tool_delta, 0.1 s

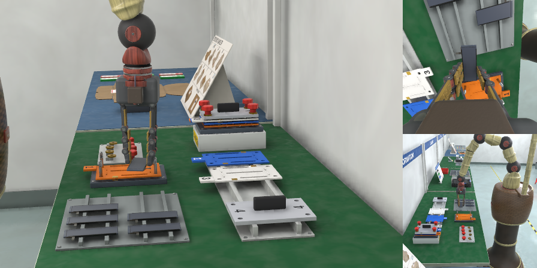R -150 382 1478, -2 100 2, -100 -3 7, 37. Base. Camera 1277, -1 22 97, 100 2 0

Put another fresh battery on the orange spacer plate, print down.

R460518501498498451493 B500500500
